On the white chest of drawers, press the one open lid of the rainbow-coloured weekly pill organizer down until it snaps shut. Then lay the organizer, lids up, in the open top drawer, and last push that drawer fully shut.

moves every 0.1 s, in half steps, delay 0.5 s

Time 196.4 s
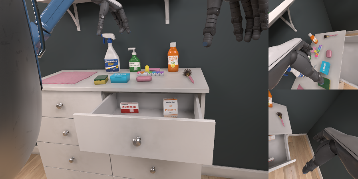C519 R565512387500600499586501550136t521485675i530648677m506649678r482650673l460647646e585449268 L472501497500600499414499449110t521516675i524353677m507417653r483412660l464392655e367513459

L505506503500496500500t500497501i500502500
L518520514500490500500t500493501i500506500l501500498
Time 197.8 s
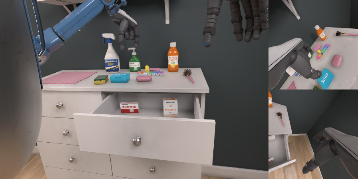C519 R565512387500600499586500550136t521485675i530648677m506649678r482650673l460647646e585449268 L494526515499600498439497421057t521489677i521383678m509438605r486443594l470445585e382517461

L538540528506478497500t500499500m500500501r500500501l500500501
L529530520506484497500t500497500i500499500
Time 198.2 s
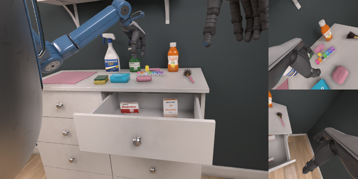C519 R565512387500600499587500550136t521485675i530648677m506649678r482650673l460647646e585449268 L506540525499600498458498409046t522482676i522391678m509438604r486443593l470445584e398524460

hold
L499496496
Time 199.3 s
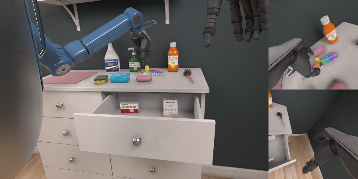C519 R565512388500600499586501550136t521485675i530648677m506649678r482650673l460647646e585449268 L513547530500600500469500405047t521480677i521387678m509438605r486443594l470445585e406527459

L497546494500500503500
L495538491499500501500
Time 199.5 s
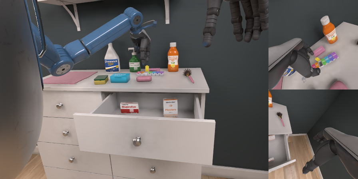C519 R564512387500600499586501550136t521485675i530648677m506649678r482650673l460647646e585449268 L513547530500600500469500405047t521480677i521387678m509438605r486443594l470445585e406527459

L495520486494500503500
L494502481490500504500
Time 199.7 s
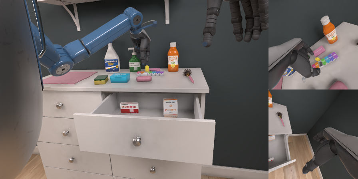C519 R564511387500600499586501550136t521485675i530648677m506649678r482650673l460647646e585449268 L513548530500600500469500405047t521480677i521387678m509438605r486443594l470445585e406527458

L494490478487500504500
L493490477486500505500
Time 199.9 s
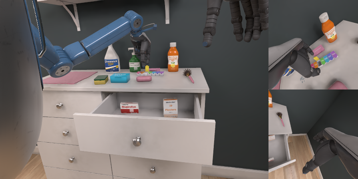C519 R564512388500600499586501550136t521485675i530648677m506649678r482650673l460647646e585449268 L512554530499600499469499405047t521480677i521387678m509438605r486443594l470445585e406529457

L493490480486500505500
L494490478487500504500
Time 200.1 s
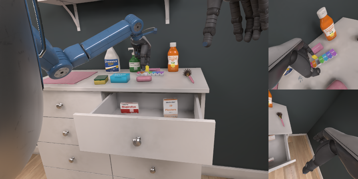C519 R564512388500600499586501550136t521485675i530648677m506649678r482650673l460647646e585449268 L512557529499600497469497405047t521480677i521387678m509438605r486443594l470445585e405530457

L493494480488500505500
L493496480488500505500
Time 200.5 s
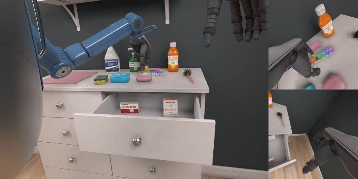C519 R564512387500600499586501550136t521485675i530648677m506649678r482650673l460647646e585449268 L511556524496599488470487406047t521480677i521387678m509438605r486443594l470445585e407529457

L498496491494500503500
hold
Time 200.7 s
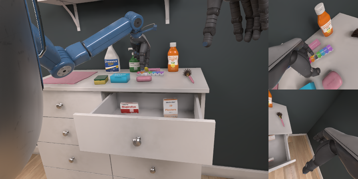C519 R564512388500600499586501550136t521485675i530648677m506649678r482650673l460647646e585449268 L510555522494599484470483406047t521480677i521387678m509438605r486443594l470445585e408529457

hold
L499498496
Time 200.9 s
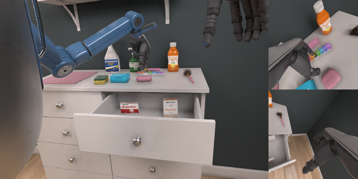C519 R564512387500600499586501550136t521485675i530648677m506649678r482650673l460647646e585449268 L509555521493598481470480407047t521480677i521387678m509438605r486443594l470445585e408528457

hold
hold
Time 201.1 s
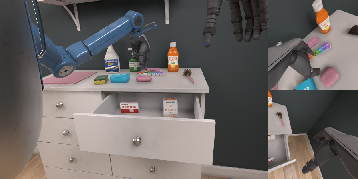C519 R564512387500600499586501550136t521485675i530648677m506649678r482650673l460647646e585449268 L509555519492597478471476407047t521480677i521387678m509438605r486443594l470445585e409528458

L499500499
L499504499
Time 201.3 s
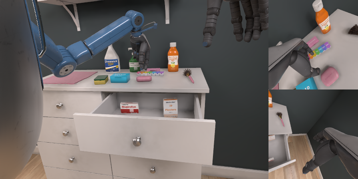C519 R564512388500600499586501550136t521485675i530648677m506649678r482650673l460647646e585449268 L509555519492597477471476407047t521480677i521387678m509438605r486443594l470445585e410528458

L497508497
L499508496
L500508497
L500506497
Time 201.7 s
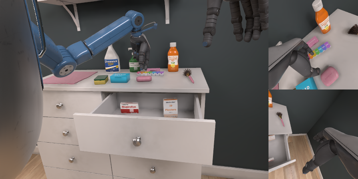C519 R564511387500600499586501550136t521485675i530648677m506649678r482650673l460647646e585449268 L509555519492597477471476407047t521480677i521387678m509438605r486443594l470445585e410528458

L497508497
L497510497
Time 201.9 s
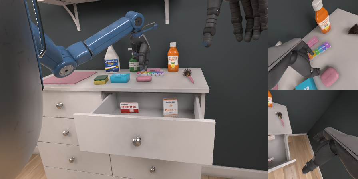C519 R564512387500600499586501550136t521485675i530648677m506649678r482650673l460647646e585449268 L509557519492597477471476407047t521480677i521387678m509438605r486443594l470445585e410529457

L499496496
L499496496
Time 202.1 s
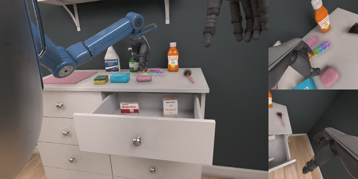C519 R564512388500600499586501550136t521485675i530648677m506649678r482650673l460647646e585449268 L509558519492597477471476407046t521480677i521387678m509438605r486443594l470445585e409529457

hold
hold
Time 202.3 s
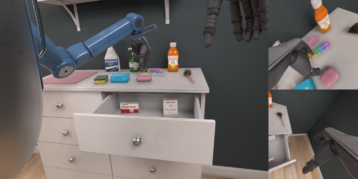C519 R564511387500600499586501550136t521485675i530648677m506649678r482650673l460647646e585449268 L509558519492597478471477407046t521480677i521387678m509438605r486443594l470445585e409529457

hold
hold
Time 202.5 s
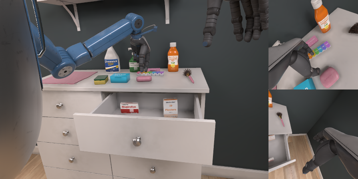C519 R564511387500600499586501550136t521485675i530648677m506649678r482650673l460647646e585449268 L509558519492597478471477407046t521480677i522387678m509438605r486443594l470445585e409529457

L496500493
L494504487
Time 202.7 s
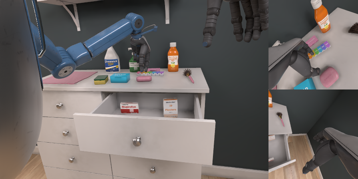C519 R565512388500600499586501550136t521485675i530648677m506649678r482650673l460647646e585449268 L509558519492597478471477407046t521480677i522388678m509438605r486443594l470445585e409529457

L493504480
L491504475
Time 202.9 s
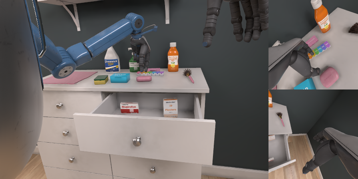C519 R564512388500600499586501550136t521485675i530648677m506649678r482650673l460647646e585449268 L509558519492597478471476407046t521480677i522387678m509438605r486443594l470445585e409529457

L494504478
L496500487t500499499i499501497
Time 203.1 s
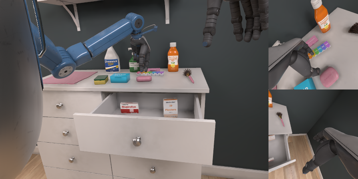C519 R564511387500600499586501550136t521485675i530648677m506649678r482650673l460647646e585449268 L509558519492597478471476407046t521480677i522387678m509438605r486443594l470445585e409529457

L499484496500502500500t500496494i500505491
L504468504504502499500t501492486i501508485
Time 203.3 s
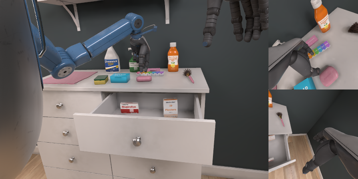C519 R564511387500600499586501550136t521485675i530648677m506649678r482650673l460647646e585449268 L508558518493597478471477407046t521480677i521387678m509438605r486443594l470445585e408530456

L512470519516500494500t501491481i502509482
L518490526525500491500t500498492i501503491
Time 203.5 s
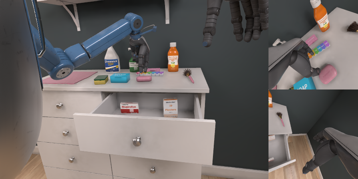C519 R564511387500600499586501550136t521485675i530648677m506649678r482650673l460647646e585449268 L508558516493597479471477407046t521480677i521387678m509438605r486443594l470445585e407530456

L517504528529500490500t501498493i501502495
L516506526526500490500t501497496i501502498
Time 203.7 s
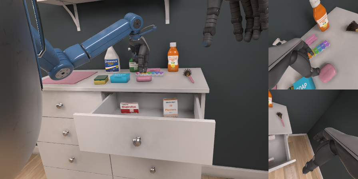C519 R565512388500600499586501550136t521485675i530648677m506649678r482650673l460647646e585449268 L508558515493597479470477407043t522478675i521390674m509438605r486443594l470445585e406531456

L513506521520500493500t501497495i501501498
L511502515516500494500
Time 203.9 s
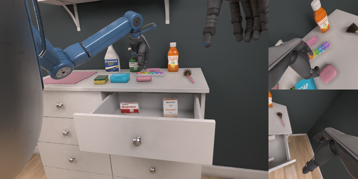C519 R565512388500600499586501550136t521485675i530648677m506649678r482650673l460647646e585449268 L509554518494598483470483406032t523471663i522397662m509438605r486443594l470445585e406530457

L505500506t500500499
hold
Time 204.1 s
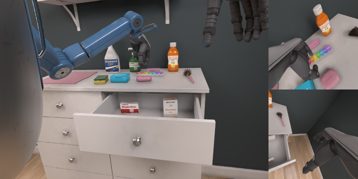C519 R564511387500600499586501550136t521485675i530648677m506649678r482650673l460647646e585449268 L511555521496599491469490405032t522471660i523398658m509438605r486443594l470445585e406530456

hold
L499498496501500499500i499500500
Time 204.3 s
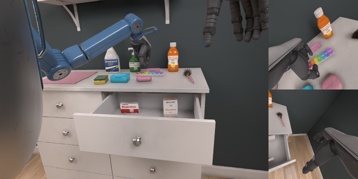C519 R564511387500600499586501550136t521485675i530648677m506649678r482650673l460647646e585449268 L512556524499600499469499405028t523468656i524400657m509438605r486443594l470445585e404531456

hold
L500500497
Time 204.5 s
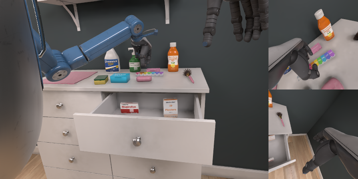C519 R565512388500600499586501550136t521485675i530648677m506649678r482650673l460647646e585449268 L514556526501600504469504405028t523468655i524399656m509438605r486443594l470445585e403532455

L500514497503496500500
L500532497503492500500
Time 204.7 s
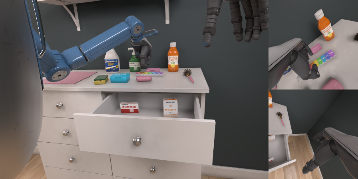C519 R564512387500600499586501550136t521485675i530648677m506649678r482650673l460647646e585449268 L514557526501600504469504405028t523468655i524399656m509438605r486443594l470445585e403532455

L502540496
L500536497500496500500
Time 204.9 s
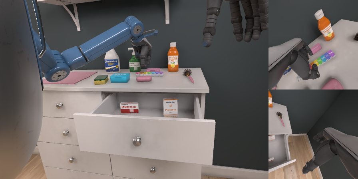C519 R564512387500600499586501550136t521485675i530648677m506649678r482650673l460647646e585449268 L514557526502600504469505405028t523468655i523399656m509438605r486443594l470445585e403533455

L497534497
L497534497
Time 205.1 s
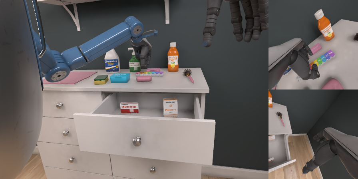C519 R564511387500600499586501550136t521485675i530648677m506649678r482650673l460647646e585449268 L514558526502600505470505405028t523468655i523399656m509438605r486443594l470445585e403533454

L500530497
L500524497
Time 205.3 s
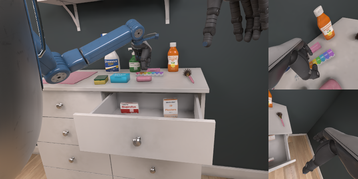C519 R565512387500600499586501550136t521485675i530648677m506649678r482650673l460647646e585449268 L514563526502600506472506404028t523468655i523399656m509438605r486443594l470445585e403535453

L499512496
L497502497
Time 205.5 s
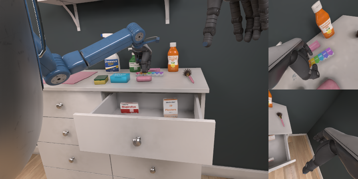C519 R565512388500600499586501550136t521485675i530648677m506649678r482650673l460647646e585449268 L514567526501600505473505404028t523468655i523399656m509438605r486443594l470445585e403537452

hold
hold
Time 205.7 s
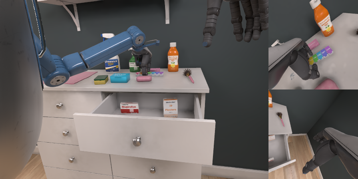C519 R564511388500600499586501550136t521485675i530648677m506649678r482650673l460647646e585449268 L514570526501600505473505404028t523468655i523399656m509438605r486443594l470445585e403538451

Lt500495501i500503500
Lt501493501i501507500
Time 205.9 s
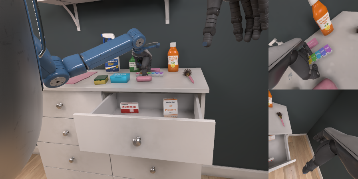C519 R564511387500600499586501550136t521485675i530648677m506649678r482650673l460647646e585449268 L514572526502600505473505404028t523468654i523399656m509438605r486443594l470445585e403538451

Li501510500
Li501505500
Li500504500
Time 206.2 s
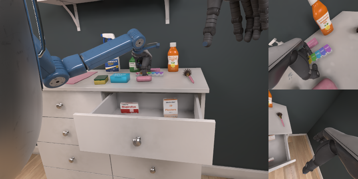C519 R564511387500600499586501550136t521485675i530648677m506649678r482650673l460647646e585449268 L514572526502600505473505404028t523467654i523399656m509438605r486443594l470445585e403538450

Lt499501499i500501499
Lt500499499i501504498m500500497r500500497l501499497
